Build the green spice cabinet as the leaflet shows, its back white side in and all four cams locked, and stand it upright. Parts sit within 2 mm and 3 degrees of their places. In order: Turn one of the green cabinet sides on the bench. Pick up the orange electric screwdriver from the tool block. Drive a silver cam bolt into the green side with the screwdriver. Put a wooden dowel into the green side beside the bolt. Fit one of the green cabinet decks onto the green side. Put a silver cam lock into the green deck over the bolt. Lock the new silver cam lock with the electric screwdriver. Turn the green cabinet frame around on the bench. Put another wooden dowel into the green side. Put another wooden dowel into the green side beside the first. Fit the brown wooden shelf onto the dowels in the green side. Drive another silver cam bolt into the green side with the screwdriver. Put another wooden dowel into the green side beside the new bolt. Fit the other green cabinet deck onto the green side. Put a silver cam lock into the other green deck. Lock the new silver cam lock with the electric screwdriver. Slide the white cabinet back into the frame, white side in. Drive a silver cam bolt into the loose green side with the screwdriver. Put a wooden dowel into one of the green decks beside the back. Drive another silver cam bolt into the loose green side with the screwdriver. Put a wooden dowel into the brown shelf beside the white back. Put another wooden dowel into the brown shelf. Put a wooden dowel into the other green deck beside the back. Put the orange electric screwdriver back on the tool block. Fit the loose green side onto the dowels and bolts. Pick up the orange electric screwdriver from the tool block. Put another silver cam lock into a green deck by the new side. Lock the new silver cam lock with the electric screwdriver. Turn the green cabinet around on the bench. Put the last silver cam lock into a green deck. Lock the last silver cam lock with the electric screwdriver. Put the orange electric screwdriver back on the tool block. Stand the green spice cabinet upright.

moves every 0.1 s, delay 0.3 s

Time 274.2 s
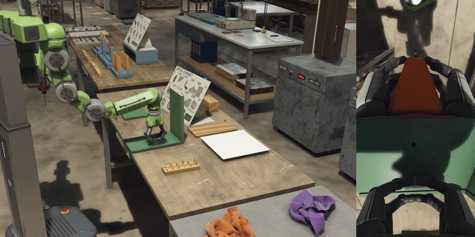C523 R466737746504600498592498540003t518490630i518508630m482506629r482494629e391684725 L273708888500600500403500475035t519525645i518474646m482475646r482526646e287673818

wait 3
R499500499
hold
R499501498
R499502498
R499503499
R500503499
R500502499
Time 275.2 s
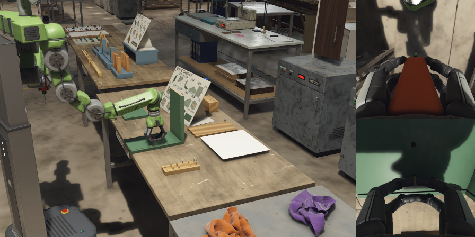C523 R466737746504600497591497540003t518490630i518508630m482506629r482494629e391684725 L273708888500600500403500475035t519525645i518474646m482475646r482526646e287673818

hold
hold
hold
hold
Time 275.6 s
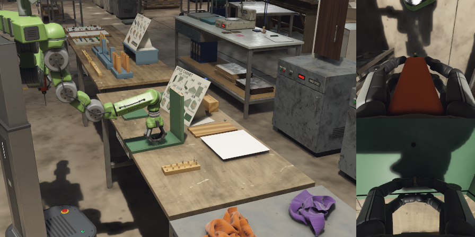C523 R466738746504600498592497540003t519490630i518508630m482506629r482494629e391684725 L273708888500600500403500475035t519525645i518474646m482475646r482526646e287673818

hold
R500504498t500513491i500480486m500483488r500517488
R500506498t500515490i500477484m500480486r500520486
R500507498i500477483m500480485r500520485
R500508498
R500510498
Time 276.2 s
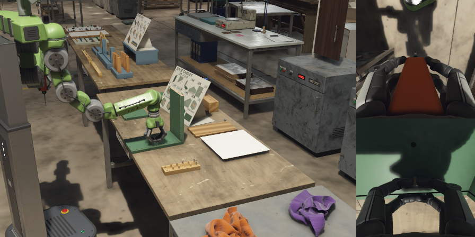C523 R466739746504600498592497540003t519490630i518509630m482506629r482494629e391685725 L273708888500600500403500475035t519525645i518474646m482475646r482526646e287673818

R500511498
R500512498
R499513498
R499512498
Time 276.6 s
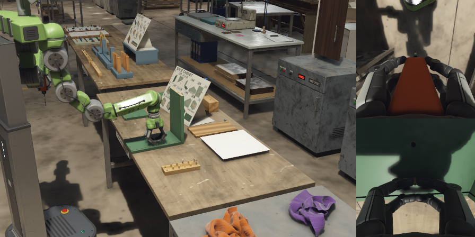C523 R466740746505600498591497540003t519490630i518509630m482506629r482494629e391685725 L273709888500600500403500475035t519525645i518474646m482475646r482526646e287673818

hold
R499511498
hold
hold
R499508498
